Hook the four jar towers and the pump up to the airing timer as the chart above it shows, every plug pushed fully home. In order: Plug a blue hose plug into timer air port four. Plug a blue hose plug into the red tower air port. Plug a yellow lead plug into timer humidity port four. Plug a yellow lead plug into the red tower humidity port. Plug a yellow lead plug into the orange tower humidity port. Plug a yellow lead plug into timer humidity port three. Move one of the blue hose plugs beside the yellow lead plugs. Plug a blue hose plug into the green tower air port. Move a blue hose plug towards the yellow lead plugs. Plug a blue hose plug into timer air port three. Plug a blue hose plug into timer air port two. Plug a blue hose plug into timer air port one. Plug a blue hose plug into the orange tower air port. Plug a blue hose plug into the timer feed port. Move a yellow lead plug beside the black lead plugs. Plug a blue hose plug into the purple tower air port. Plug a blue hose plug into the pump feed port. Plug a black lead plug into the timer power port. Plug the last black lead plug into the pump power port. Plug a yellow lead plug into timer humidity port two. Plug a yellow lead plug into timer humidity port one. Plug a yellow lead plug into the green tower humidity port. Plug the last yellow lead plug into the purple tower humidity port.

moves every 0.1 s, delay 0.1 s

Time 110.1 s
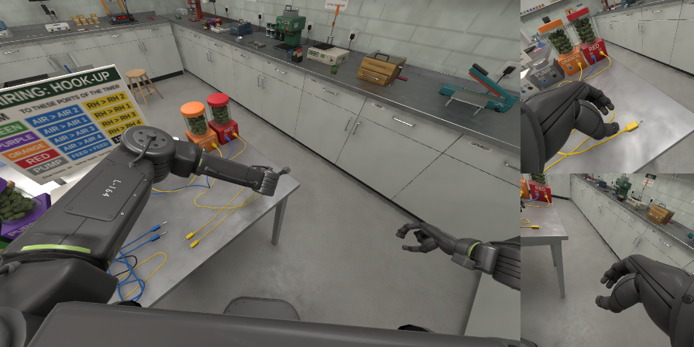C551 R606628296463593506517500599021t512523604i520557605m505556605r492533556l482533551e628533221 L508642361530593521559500419021t512478604i520444606m505444605r491466556l482467550e444563319 E504550

L500506500501500499500
hold
hold
L499499499
L500501499
L503510501
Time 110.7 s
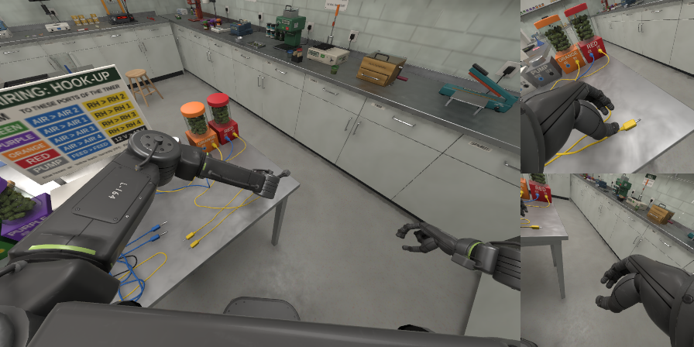C551 R606627296463593506517500599021t512523604i520557605m505556605r492533556l482533551e628533221 L508644361530593522559500419021t512478604i520444606m505444605r491466556l482467550e446565319 E504550

L507521504
L510529506e515530493
L512532506e517534491
L510530506e516534490
L508527505t500499500i500504499m500502500e513532489
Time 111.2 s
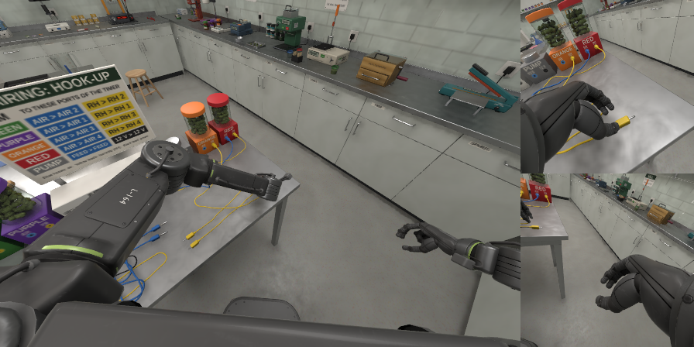C551 R606628296463593506517500599021t512523604i520557605m505556605r492533556l482533551e628533221 L511652363530593522559500419021t512478604i520444606m505444605r491466556l482467550e449573317 E504550

L505518503t500496500i500506499m500505500
L502510501i500506500
Lm500505500
Lt500497500i500504500m500505500
Lt500501501i500506500
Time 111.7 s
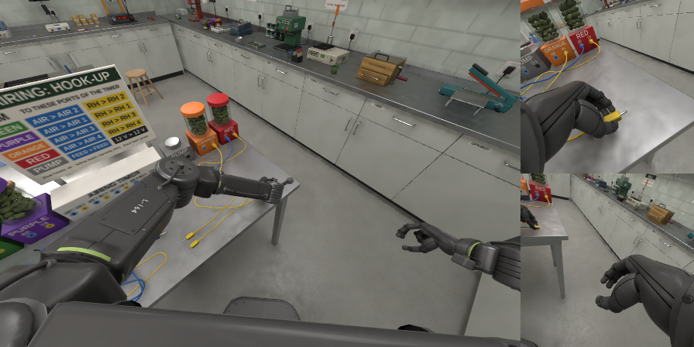C551 R606628296463593506517500599021t512523604i520557605m505556605r492533556l482533551e628533221 L514659365530593522559500419013t513475604i520449606m505449605r491466556l482467550e453581315 E504550

Lt500499500i500501500m500499500
Lt501488496i499505498m500503498r500500499
Lt503476491i498509496m499508496r500500497l500500498
Lt504471487i497513494m499512494l501500498
Lt504474488
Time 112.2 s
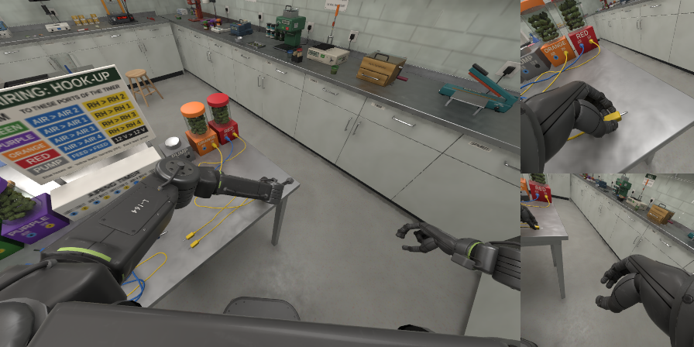C551 R606628296463593506517500599021t512523604i520557605m505556605r492533556l482533551e628533221 L514659365530593522559500419009t512473604i520452605m505451604r491466555l482467549e453581314 E504550

Lt503474488i497515493m499513494r500500498l501499498
Lr500500498l500500498
Lm500513494r500500498l500500498
L499499499
L499488499t504473487r500500498l500500498
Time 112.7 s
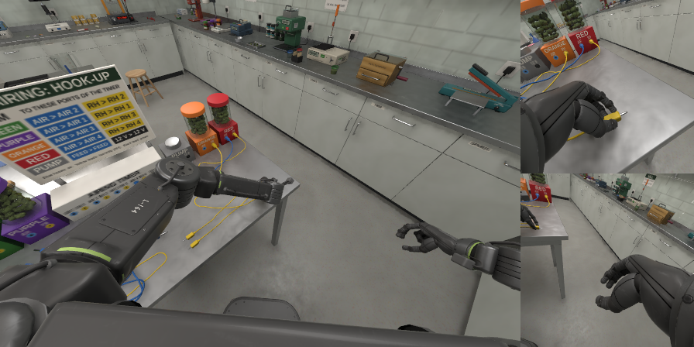C551 R606628296463593506517500599021t512523604i520557605m505556605r492533556l482533551e628533221 L514659365530593522559500419008t512473604i522453605m503452604r492466551l482467546e453581314 E504550

L497473499500499500500
L487453498500498500500t503480492i496510496m500509496r500499498l500499498e478472510
L475440495500495500500t503479492r500499498e465463510
L456439492498490498500t504476490i496512495m499511495e455453509
L439447489495484496500t504474488i496514494m499512494r500499499l500499499e450446505
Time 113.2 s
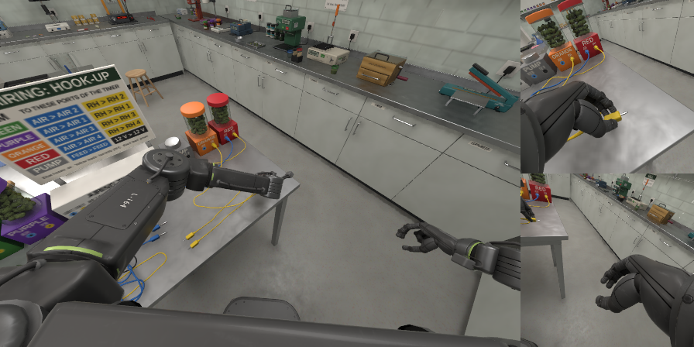C551 R606628296463593506517500599021t512523604i520557605m505556605r492533556l482533551e627533221 L511648364530593523561500421008t512473604i521452605m506451605r492466549l482466543e447574317 E504550

L424465487493477493500t504473488m499513494r500499499e444453498
L414482486491472491500e436471488
L409495485490469489500r500499499e431486479
L406501485490468487500e429494471
L406503484492468486500e430497464
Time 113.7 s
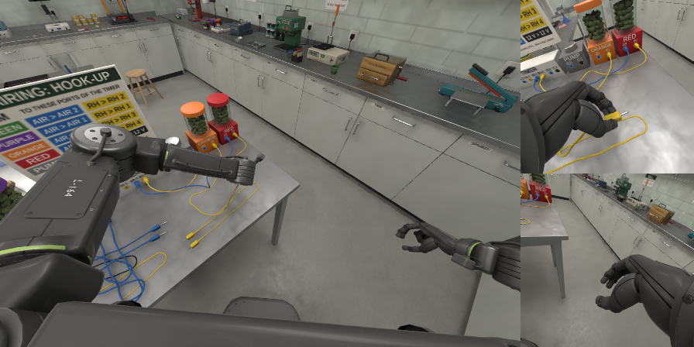C551 R606628296463593506517500599021t512523604i520557605m505556605r492533556l482533551e628533221 L483634360532592525580488442008t512473604i520452605m508451605r492465547l482465543e424559315 E504550

L406504483493467486500e431498457
L406505483494467485500e436500452
L406505483496467485500t505473487e440503446
L407504483498468484500e445501442
L407504483499468484500t504480492i498510496m497510495e452499441
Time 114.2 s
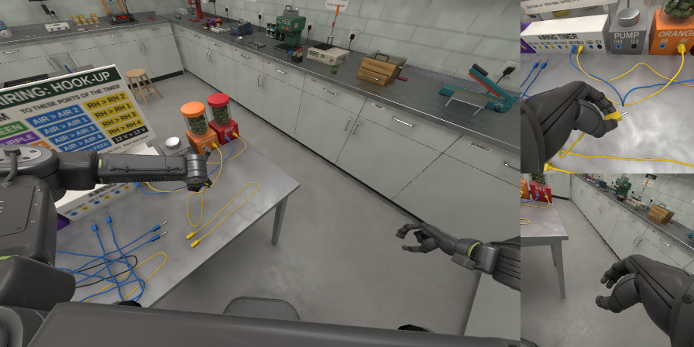C551 R606628296463593506517500599021t512523604i520557605m505556605r492533556l482533551e628533221 L448636355538587531592466483008t513473604i520452605m508451605r492464547l482465542e397559299 E504550

L408504483501468485500t503481493m497509496
L408504483502468485500t503479492i497511496m497510495
L409504483503468485500t503477490i497513494m498511494
L409504482504468485500t504474488i497514494m499512494
L409505483506468486500t503473488i497515494
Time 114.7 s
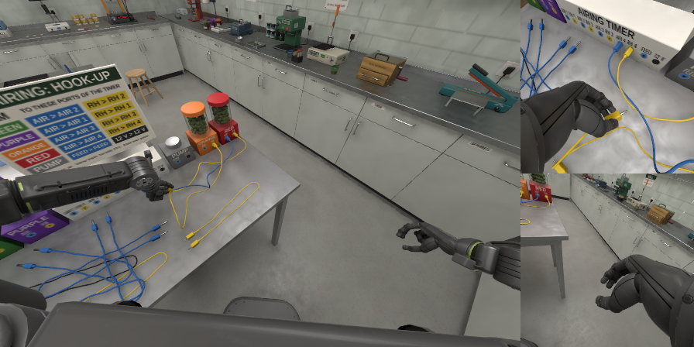C551 R606627296463593506517500599021t512523604i520557605m505556605r492533556l482533551e628533221 L412637350539578549582447521008t514473604i520451606m505452605r492464547l482465542e380558276 E504550

L411509484507469487500i496515494
L420521490507473490500
L432535497506478492500
L448537508504486496500e507511520
L463531516e511511530
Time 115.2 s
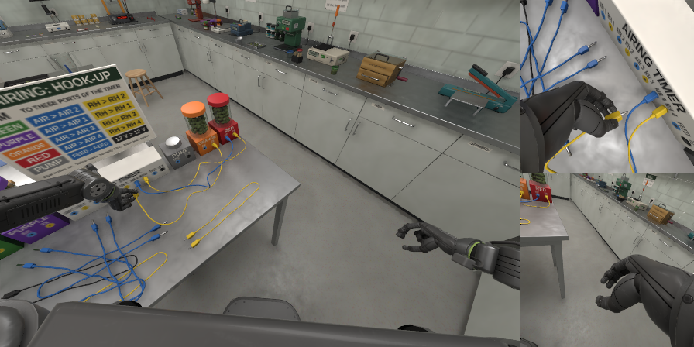C551 R606627297463593506517500599021t512523604i520557605m505556605r492533556l482533551e628533222 L378643347528568568558431544008t514473604i522452605m506452605r492464547l482465542e376558264 E504550

L478518515e509509523
L490509509501499501500e506504514
hold
Lt503476489i495513494m498511494
Lt503480493i495510496m499509496
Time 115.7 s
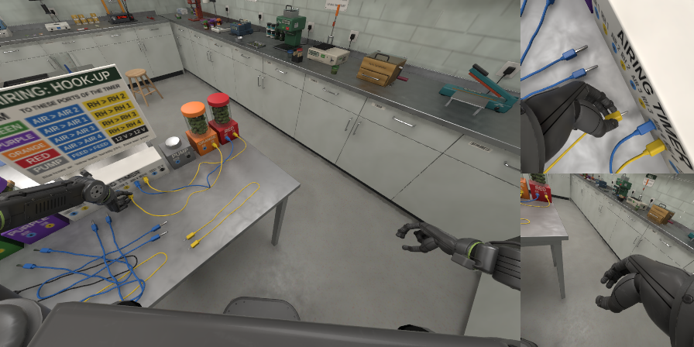C551 R606627296463593506517500599021t512523604i520557605m505556605r492533556l482533551e628533221 L368651351525565571553429546008t514473604i522453605m506452605r492464547l482465542e379561271 E504550

hold
Lm500508496
hold
L501499499
L502499499
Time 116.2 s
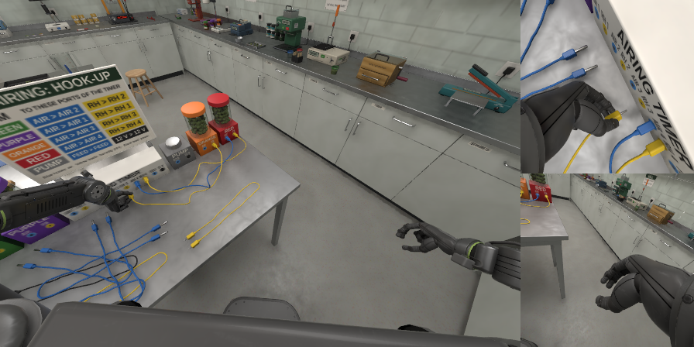C551 R606628297463593506517500599021t512523604i520557605m505556605r492533556l482533551e628533221 L368652351525565571554429546008t515473604i519451606m506452605r492464547l482465542e379561271 E504550

Lt501480492i499512495
hold
hold
hold
hold
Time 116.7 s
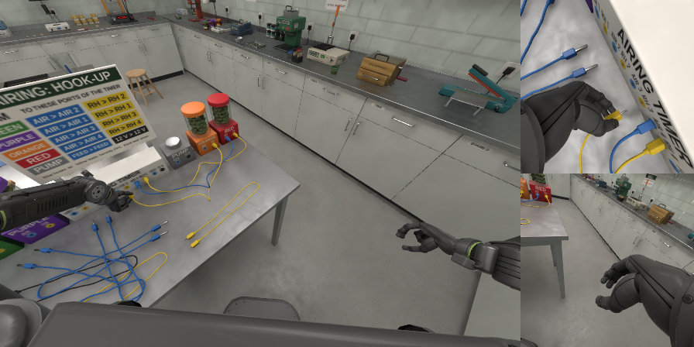C551 R606627297463593506517500599021t512523604i520557605m505556605r492533556l482533551e628533221 L369652351525566571554429546008t514473604i520451606m506452605r492464547l482465542e379561271 E504550

hold
Lt500480492
hold
hold
hold
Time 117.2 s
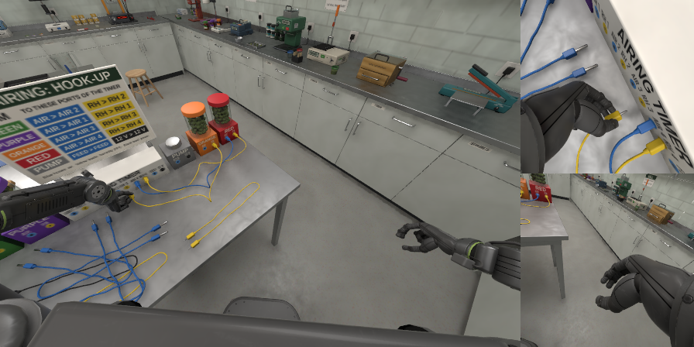C551 R606628297463593506517500599021t512523604i520557605m505556605r492533556l482533551e628533221 L369652351525566571554429546008t513473604i520452606m506452605r492464547l482465542e379561271 E504550

hold
hold
L496500503500501499500
L491500506
L488500510
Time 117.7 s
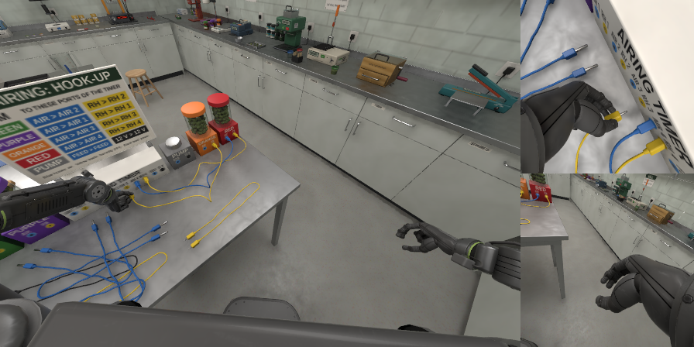C551 R606628297463593506517500599021t512523604i520557605m505556605r492533556l482533551e628533221 L369652351525565571554429546008t513473604i520452605m506451605r492464547l482465542e379561272 E504550

L488500512500501500500
L491499509
L494499506
hold
hold
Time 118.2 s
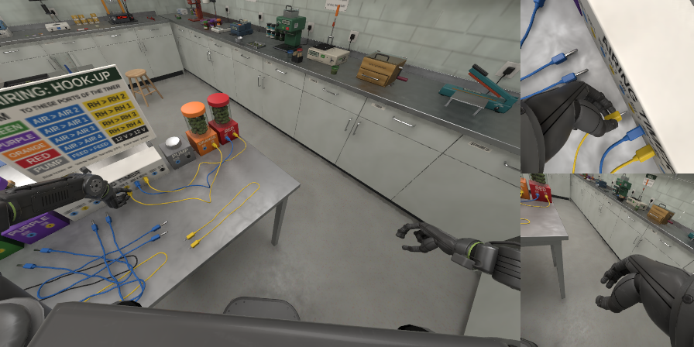C551 R606628296463593506517500599021t512523604i520557605m505556605r492533556l482533551e628533221 L365652355526565571554429546008t513473604i520452605m506451605r492464547l482465542e381563275 E504550

Li498510496
hold
hold
L499499500500499500500
L498499501499498500500
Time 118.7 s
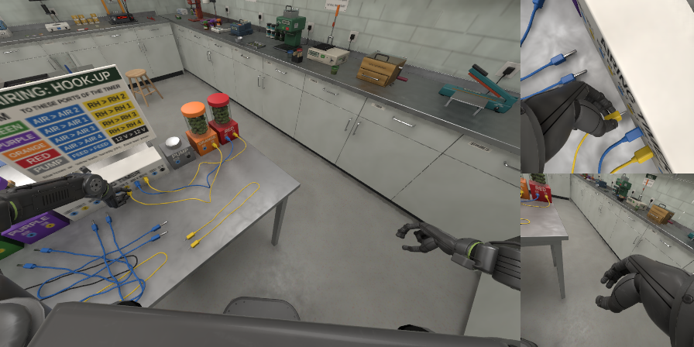C551 R606627297463593506517500599021t512523604i520557605m505556605r492533556l482533551e628533221 L364652355526566571554429546008t513473604i520451606m506451605r492464547l482465542e381563275 E504550

L497499502
L497499503
L495500505
L494499507
L495499506
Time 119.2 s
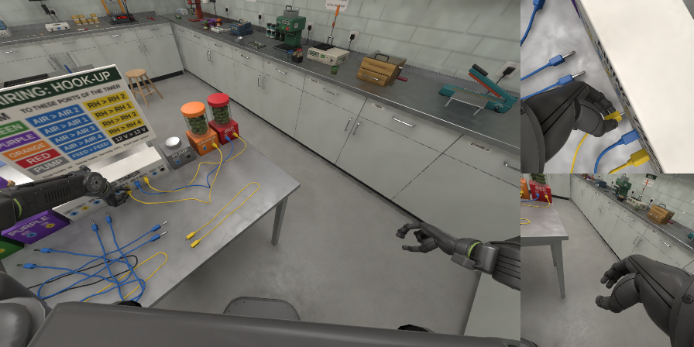C551 R606628297463593506517500599021t512523604i520557605m505556605r492533556l482533551e628533221 L363652357525566571553430547008t512473604i520452605m506451605r492464547l482465542e382564277 E504550

L497499504501500500500t502479492i498511496m499509496
Lt504477490i498512495m499511495
Lt505474488i498514494m499513494
Lt505473487i498515493
hold
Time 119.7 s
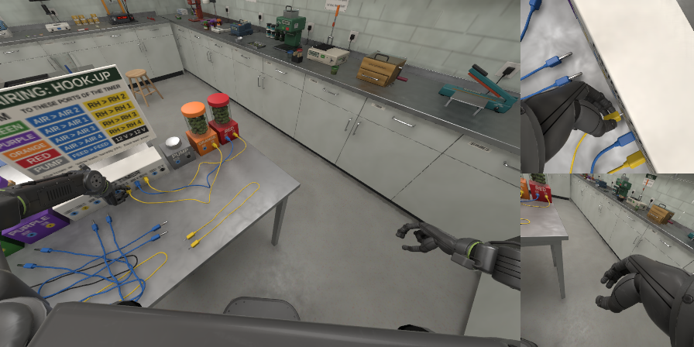C551 R606628297463593506517500599021t512523604i520557605m505556605r492533556l482533551e628533222 L362652358525566571553429547008t511472604i520452605m505451605r492464547l482465542e383565279 E504550

Li497514494m499513493
L499498501500499499500t506467481i495518491m498517490
L499497504499496498500t508459472i494523487m498522486
L499496506498494499500
L498497508501493501500t509459471i492522488m497522486
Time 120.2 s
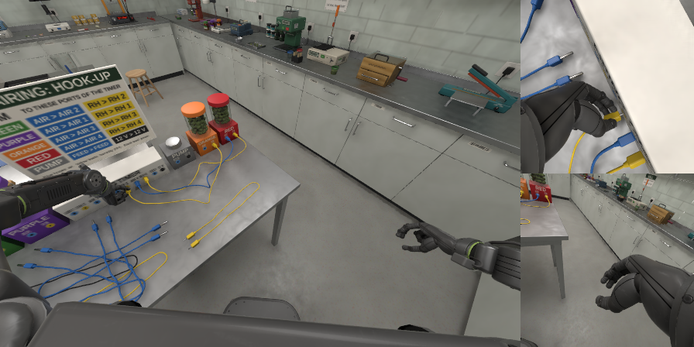C551 R606628297463593506517500599021t512523604i520557605m505556605r492533556l482533551e628533222 L362652358525566571551429549007t511471603i522452605m506451605r492464547l482465542e383565279 E504550

L497499508504494504500
L495500508505498503500
L493499508503502501500i494524487
L492498509499503499500
L493497508497502497500
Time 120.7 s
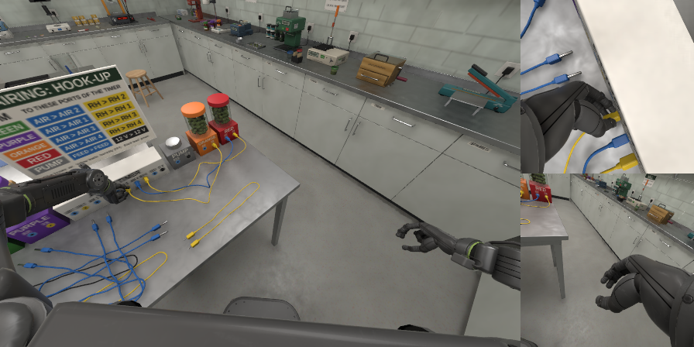C551 R606628297463593506517500599021t512523604i520557605m505556605r492533556l482533551e628533222 L361652360520566573551429549007t510471603i520452605m504451605r492464547l482465542e383565281 E504550

L495498508499499498500
L496499508501497500500
hold
Lt510460472
hold
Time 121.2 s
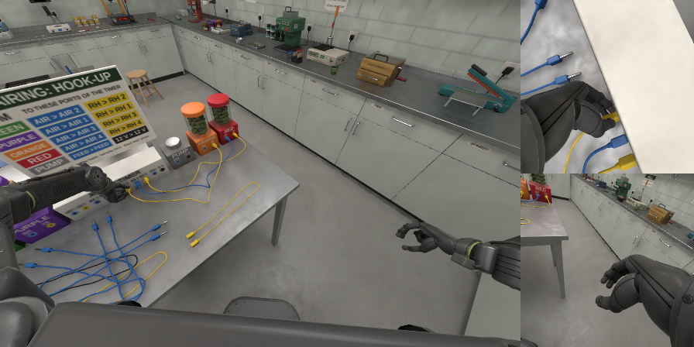C551 R606628297463593506517500599021t512523604i520557605m505556605r492533556l482533551e628533223 L360651361521567571549430552007t509470603i519451605m504450605r492464547l482465542e384566283 E504550

hold
L498499504t510461475i496522488m500521488
L499500500t504481493i498511496m500510496
L500500499t500501500i499500500m500501500
L499499498t500501500i500499500m500499500
L498491491t500501500i501498500m500498500
